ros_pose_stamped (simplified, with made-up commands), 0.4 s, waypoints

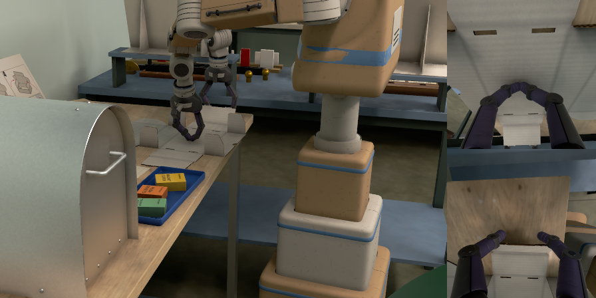R 433 -228 39, 1 -11 -99, -100 -4 0, 55, tips 0 -36 146, 0 36 146. L 429 23 18, 2 -28 -96, 100 5 0, 0, tips 0 3 144, 0 -7 145. Base. Camera -249 1589 580, 32 -89 -33, -94 -35 2
right_pose: {position: {x: 0.4333, y: -0.2283, z: 0.0385}, orientation: {x: 0.721, y: -0.691, z: 0.041, w: 0.035}}
right_gripper: {position: 0.0548}
right_thumb: {thumb_x: 0.0000, thumb_y: -0.0357, thumb_z: 0.1458}
right_index: {index_x: 0.0000, index_y: 0.0357, index_z: 0.1461}
left_pose: {position: {x: 0.4291, y: 0.0231, z: 0.0179}, orientation: {x: 0.682, y: 0.718, z: -0.096, w: 0.102}}
left_gripper: {position: 0.0000}
left_thumb: {thumb_x: 0.0000, thumb_y: 0.0034, thumb_z: 0.1444}
left_index: {index_x: 0.0000, index_y: -0.0068, index_z: 0.1453}
base: {forward: 0.0000, left: 0.0000, turn_left: 0.000}

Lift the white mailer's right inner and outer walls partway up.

right_pose: {position: {x: 0.4318, y: -0.1785, z: 0.0819}, orientation: {x: 0.721, y: -0.693, z: 0.008, w: 0.004}}
right_gripper: {position: 0.0544}
right_thumb: {thumb_x: 0.0000, thumb_y: -0.0359, thumb_z: 0.1459}
right_index: {index_x: 0.0000, index_y: 0.0358, index_z: 0.1471}
left_pose: {position: {x: 0.4267, y: 0.0229, z: 0.0115}, orientation: {x: 0.684, y: 0.717, z: -0.095, w: 0.099}}
left_gripper: {position: 0.0003}
left_thumb: {thumb_x: 0.0000, thumb_y: -0.0112, thumb_z: 0.1372}
left_index: {index_x: 0.0000, index_y: 0.0173, index_z: 0.1331}
base: {forward: -0.0001, left: 0.0001, turn_left: 0.000}
